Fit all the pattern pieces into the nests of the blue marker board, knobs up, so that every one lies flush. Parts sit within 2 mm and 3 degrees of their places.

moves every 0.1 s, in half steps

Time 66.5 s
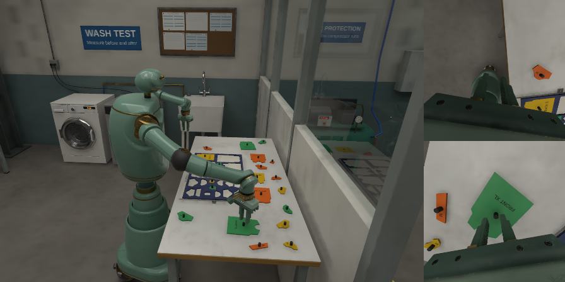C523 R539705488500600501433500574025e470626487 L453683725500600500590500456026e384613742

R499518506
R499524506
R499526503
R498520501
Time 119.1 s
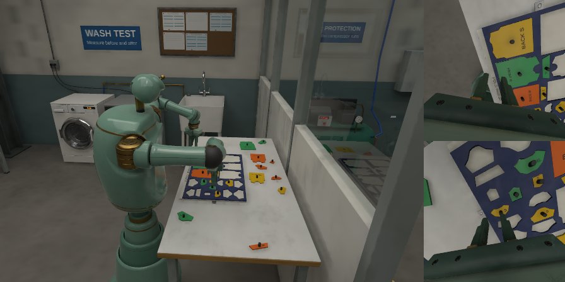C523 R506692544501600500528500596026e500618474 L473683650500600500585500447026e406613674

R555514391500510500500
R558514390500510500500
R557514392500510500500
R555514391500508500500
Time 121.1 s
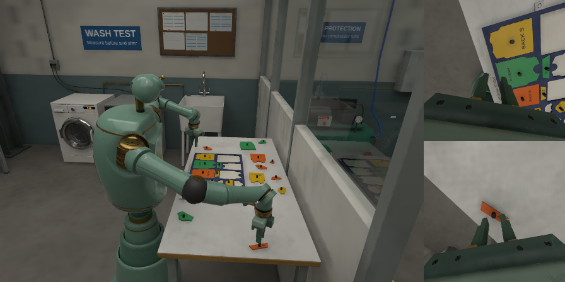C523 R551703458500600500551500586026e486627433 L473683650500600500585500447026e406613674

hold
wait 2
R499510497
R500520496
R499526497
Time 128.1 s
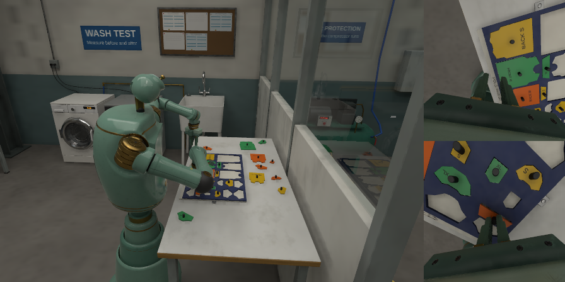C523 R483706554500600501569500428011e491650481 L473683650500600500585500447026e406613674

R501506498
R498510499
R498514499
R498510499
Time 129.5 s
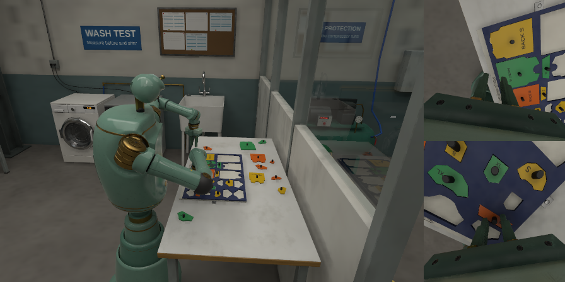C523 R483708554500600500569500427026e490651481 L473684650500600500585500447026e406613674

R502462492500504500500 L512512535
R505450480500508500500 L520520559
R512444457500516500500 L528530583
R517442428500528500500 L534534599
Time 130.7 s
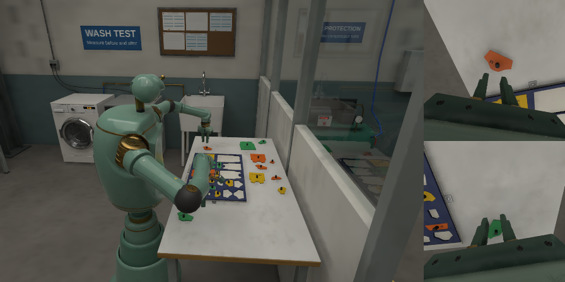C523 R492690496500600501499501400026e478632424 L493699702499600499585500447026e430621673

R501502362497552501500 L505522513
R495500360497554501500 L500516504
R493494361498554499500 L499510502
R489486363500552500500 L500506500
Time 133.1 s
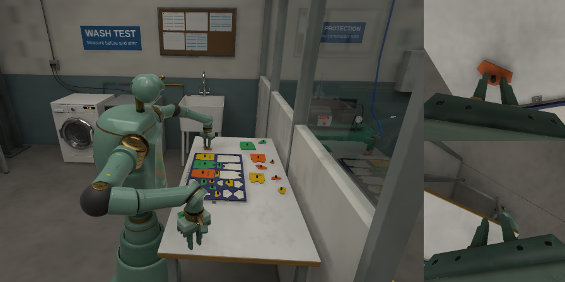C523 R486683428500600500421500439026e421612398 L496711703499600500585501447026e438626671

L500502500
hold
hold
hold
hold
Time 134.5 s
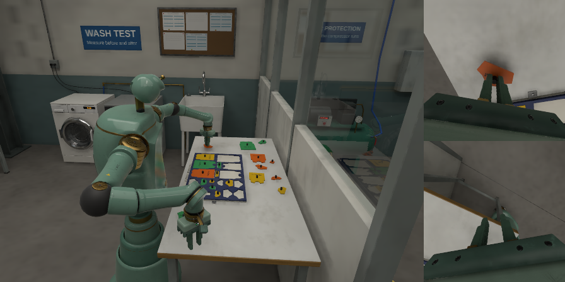C523 R485683428500600500420500439026e421612398 L497704702499600500586501450011e435624672

L527446431500462500500
L538460405500448500500e499478502
L545482386500436500500
L549496373498430499500
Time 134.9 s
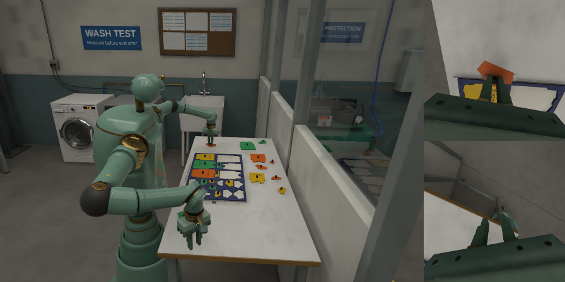C523 R485683428500600500420500439026e421612398 L504696683499600501599501484011e434620673

L549502373498430499500
L549502373498430499500
L548500374500430500500
L550500371500430500500e567498473
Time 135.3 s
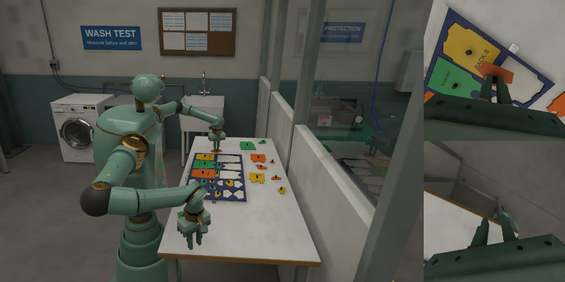C523 R485683428500600500421500439026e421612398 L512696660499600500596501528011e444621669

L549500373500430500500e572494466
L549500373499430497500e575496461
L546500373499430497500e579498452
L548500374500428500500
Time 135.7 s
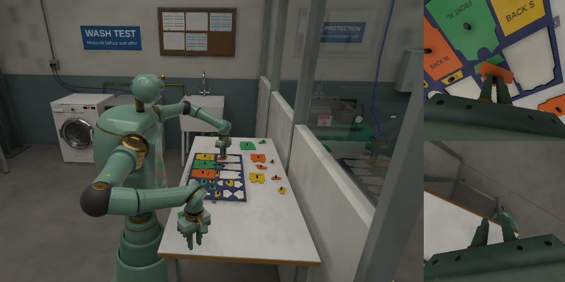C523 R485683428500600500421500439026e421612398 L523696629500600500565500576011e460620661

L549498373500428500500
L548500374500430500500
L547500372499430497500
L548500374499436497500
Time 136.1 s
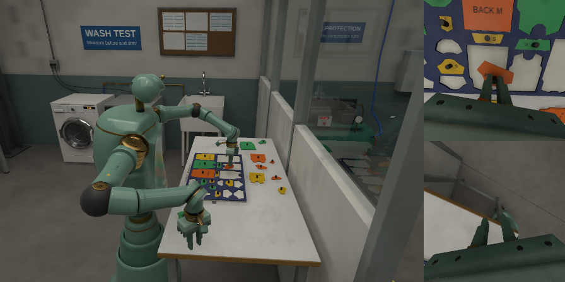C523 R486683428500600500420500439026e421612398 L533696603499600500519500598011e478619644

L548502374500444500500e566496397
L543512385500460500500e555504396
L537526402499478497500
L524534432499492497500
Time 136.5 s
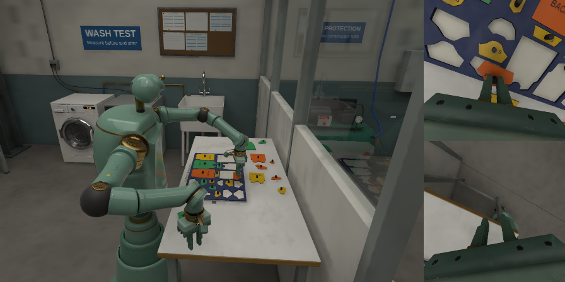C523 R486683428500600500420500439026e421612398 L542699578499600500489499599011e489621623

L513534464
L506526487
L503518499
L501508503
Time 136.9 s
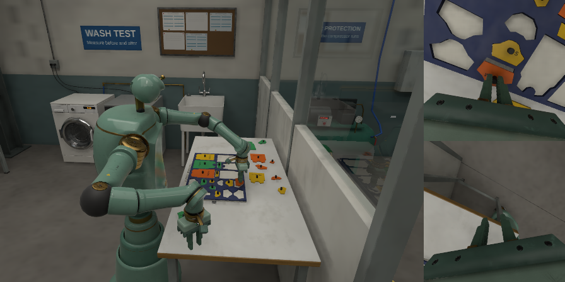C523 R486683428500600500421500439026e421612398 L544705573500600500488500599011e491625617

L499504502
L497502501
L497502501
hold
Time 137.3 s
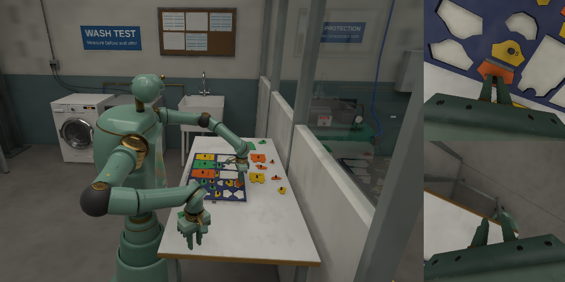C523 R486683428500600500420500439026e421612398 L544705573500600500488500599011e491626617

hold
hold
L496500503500498500500
L493502505
L493502505499500497500
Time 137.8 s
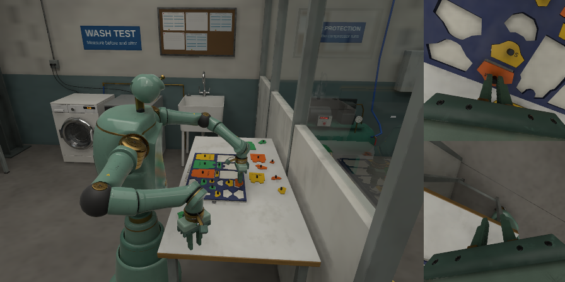C523 R486683428500600500420500439026e421612398 L543706574500600500487500599011e490626617

L496504503
L498508499500500500500
L498512499
L498510499
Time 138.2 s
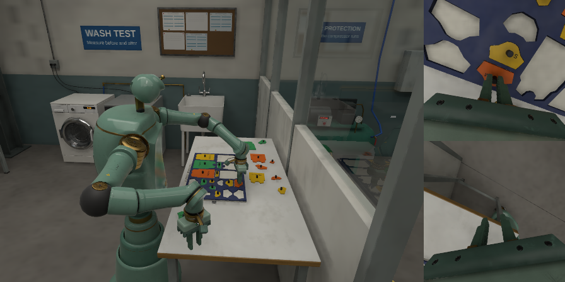C523 R485683428500600500420500439026e421612398 L543707574500600500488500599011e490627618

hold
L500502500
hold
hold
L500502500500500500515
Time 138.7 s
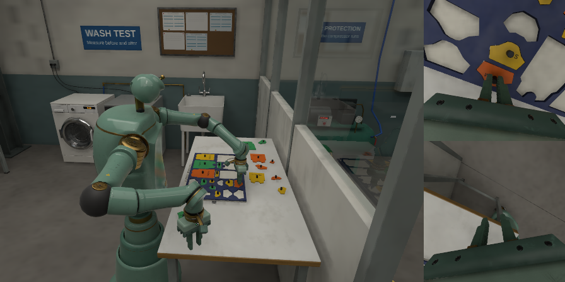C523 R485683428500600500420500439026e421612398 L543708574500600500488500599011e490627618

hold
hold
hold
L497496501
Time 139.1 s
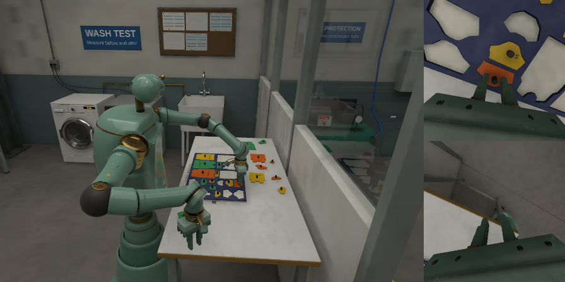C523 R486683428500600500420500439026e421612398 L543708574500600500488500599026e490627618

L499488502
L500476500
L501458498
L500444500
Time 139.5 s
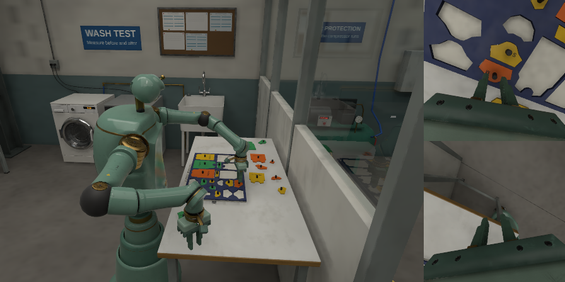C523 R486683428500600500420500439026e421612398 L543702574501600500488500599026e490625619

L500436500
L498442499
L500452500
L500468500
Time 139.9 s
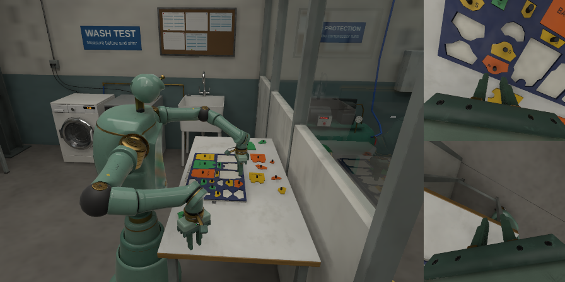C523 R485683428500600500420500439026e421612398 L543691574501600500488500599026e490618621

L499482502
hold
hold
hold
B500502497
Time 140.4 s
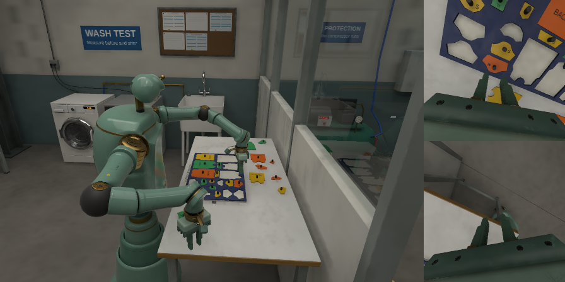C523 R485683428500600500420500439026e421612398 L543690574500600500488500599026e490616622

B499506489
B499513477
B499520466
B499526455
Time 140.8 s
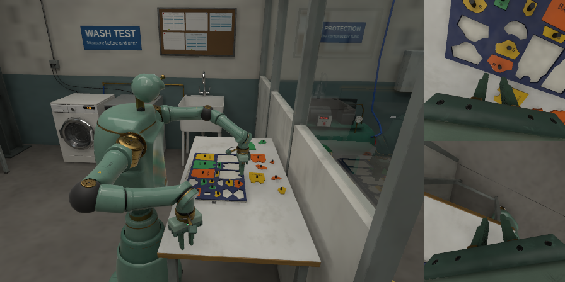C523 R476684429500600500416500446026e412612402 L545690569500600500495500600026e495616621

B499532445
B499538436
B499541430
B499545424
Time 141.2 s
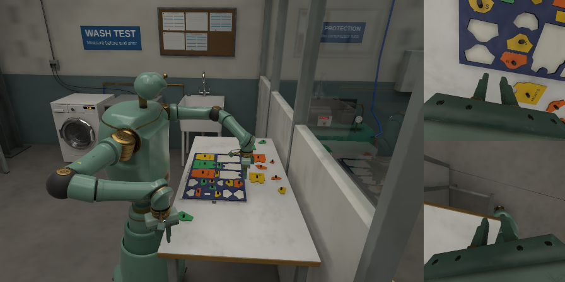C523 R457684432500600500408500460026e387612418 L547690560500600500512500599026e508616619

B499546421
B499547419
L500500500 B499546421
B499545424
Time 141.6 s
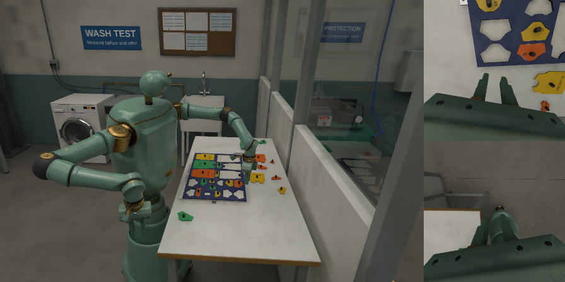C523 R431683443500600500402500483026e360612445 L549690546500600500535500594026e524616612

B499543428
B499539435
B499533443
B499528452
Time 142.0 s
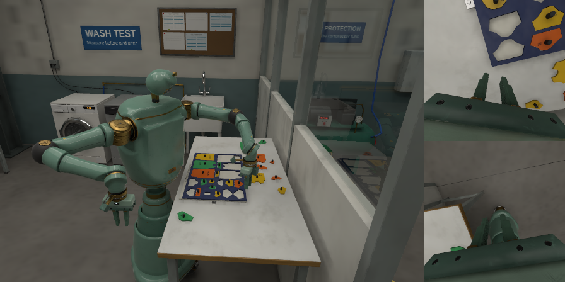C523 R411683457500600500400500504026e343612472 L547690533500600500554500584026e536617604

B499522463
B499515474
B499508486
hold
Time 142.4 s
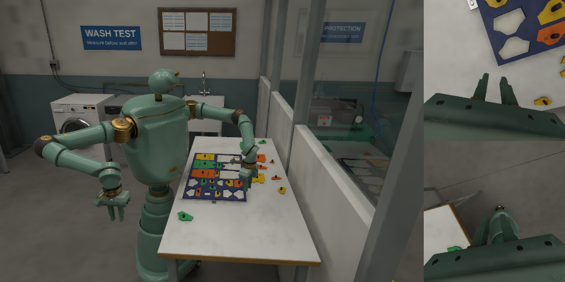C523 R405683462500600500401500510026e337612484 L546690529500600500559500581026e540617600

hold
hold
hold
E503501
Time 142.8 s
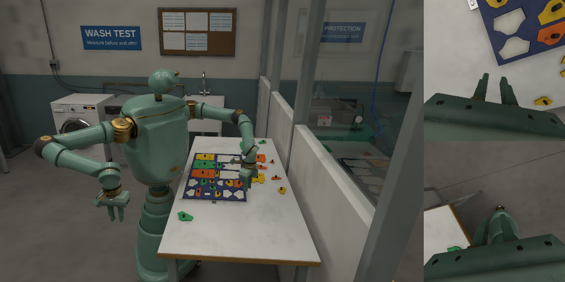C523 R405683462500600500401500510026e337612484 L546690529500600500559500581026e541617600

E521503
E551506
E585509
E612512
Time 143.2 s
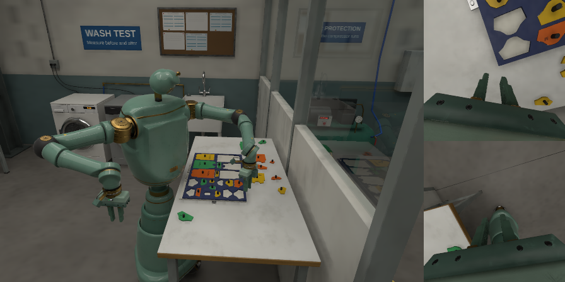C523 R405683462500600500401500510026e337612484 L546690529500600500559500581026e540617600

E623513
E617512
E592510
E556506
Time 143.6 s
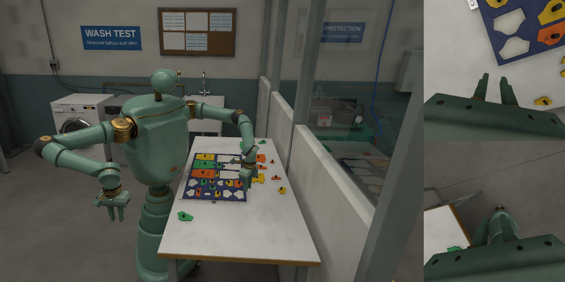C523 R405683462500600500401500510026e337612484 L546690529500600500559500581026e540617600

hold
hold
hold
hold
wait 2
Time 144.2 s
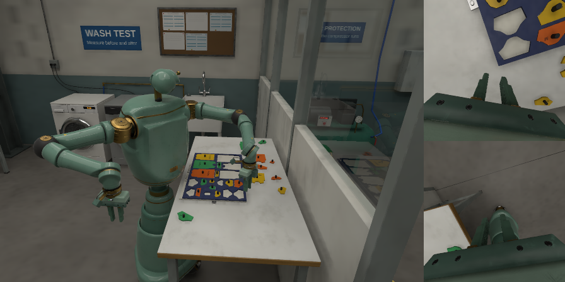C523 R405683462500600500401500510026e337612484 L546690529500600500559500581026e540617600

L506500510500506500500
L516504521500516500500
L535508543500532500500
L552512563500548500500
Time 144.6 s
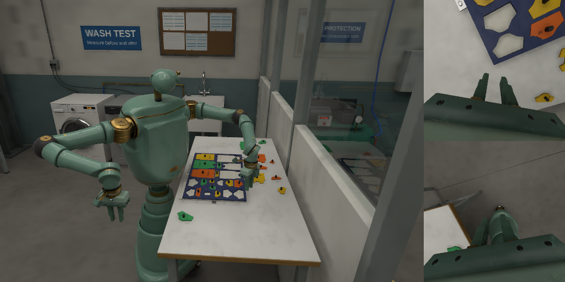C523 R405684462500600500401500510026e337612484 L550691534500600500569500573026e542618605

L565514581500560500500
L572518590500568500500
L576518595500572500500
L576516595501572498500
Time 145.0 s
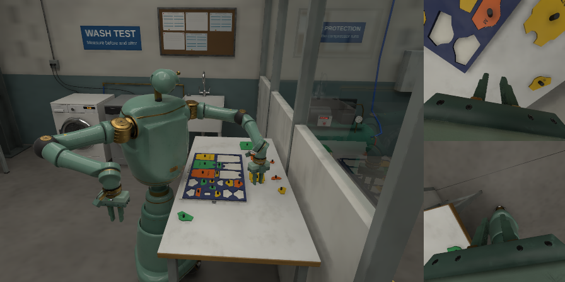C523 R405683462500600500401500510026e337612484 L565694551500600499594501533026e546622620

L578514596501572498500
L578510596503574499500
L576504595503574499500
L576500595500574500500e499502548
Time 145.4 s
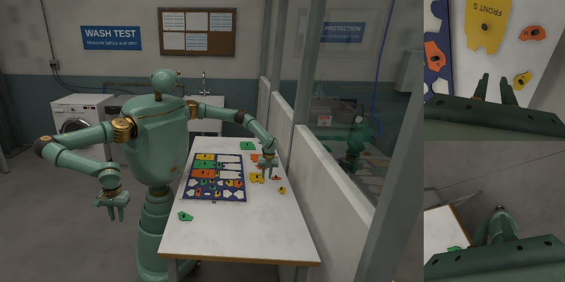C523 R405683462500600500401500510026e337612484 L582696571500600500598500480026e547626634

L575500594500572500500
L575500592501570498500
L564506580503562499500
L551514565503548499500
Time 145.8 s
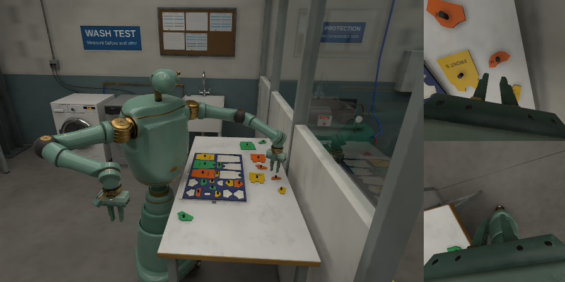C523 R405683462500600500401500510026e337612484 L598697590500600500577500436026e546627640

L531522537500530500500
L515526519500516500500
L505520504
L502514501501502498500
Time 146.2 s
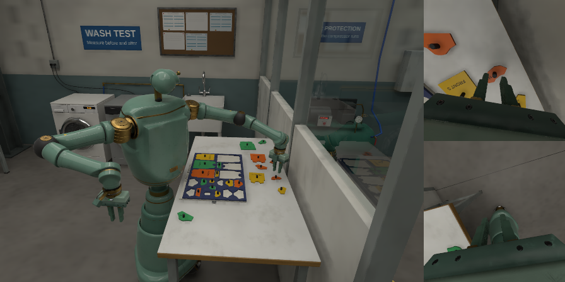C523 R405683462500600500401500510026e337612484 L602702595500600500566500425026e546630639

L500508500
hold
hold
hold
L497500496
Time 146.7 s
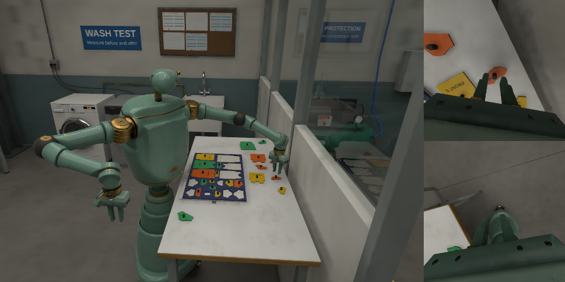C523 R405683462500600500401500510026e337612484 L602703595500600500566500425026e546631638

L495504491
L495508491
L496514494
L498522499
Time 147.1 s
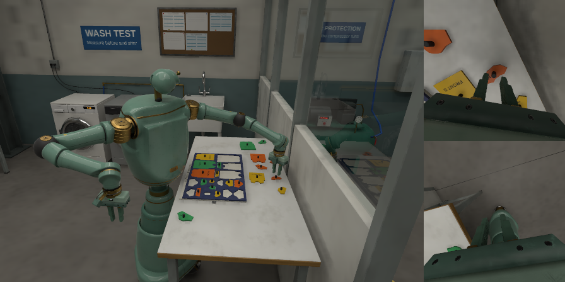C523 R405683462500600500401500510026e337612484 L602704593500600500566500425026e546632637

L499528502
L499526502
L501516498
L500508500
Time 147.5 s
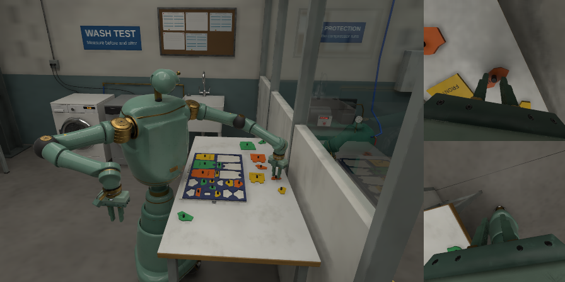C523 R405683462500600500401500510026e337612484 L602710593500600500566500425026e545634635

hold
hold
hold
L500498500500500500474
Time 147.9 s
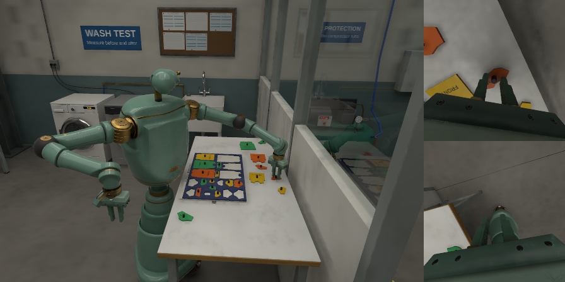C523 R405683462500600500401500510026e337612484 L602711593500600500566500425022e545635635

hold
hold
hold
L500492500
L500478500
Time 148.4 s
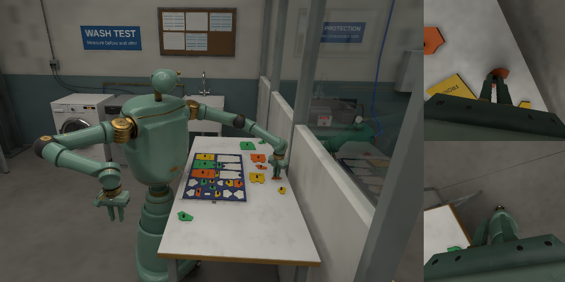C523 R405683462500600500401500510026e337612484 L602709593500600500566500425011e545634635

L494462499500496500500
L481450498500490500500
L460444492498478499500e503462548
L432446485498464499500
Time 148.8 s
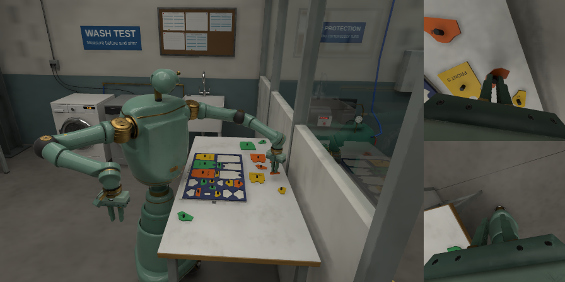C523 R405683462500600500401500510026e337612484 L596699592502600499574498433011e546629643

L407460481499452502500
L389482477499442502500
L379496475499436502500
L374500475499434502500
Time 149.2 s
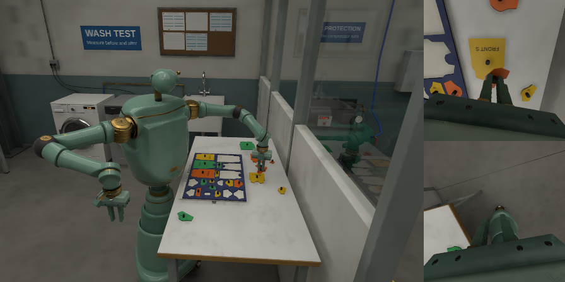C523 R405683462500600500401500510026e337612484 L572695588502600500595498470011e544624653

L376500476498434504500
L377500474498434504500e502488501
L375500473498434504500
L375500473499434502500
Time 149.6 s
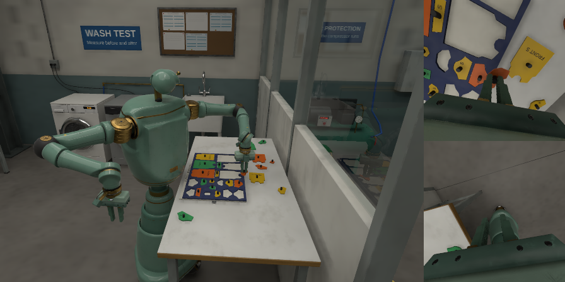C523 R405683462500600500401500510026e337612484 L549695583501600499599499512011e544622655

L375500473499440502500
L374504475499448502500
L384514477498464504500
L403528480498480504500
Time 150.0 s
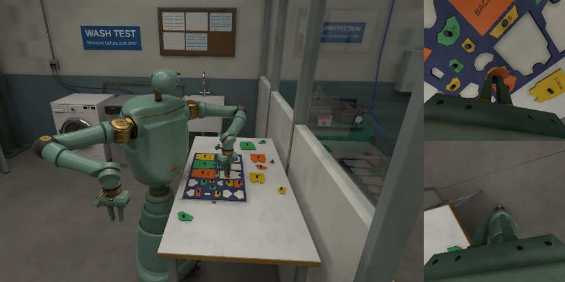C523 R405683462500600500401500510026e337612484 L522697578501600500587499549011e546623646

L429534486499492502500
L460532492
L483526498
L496516500
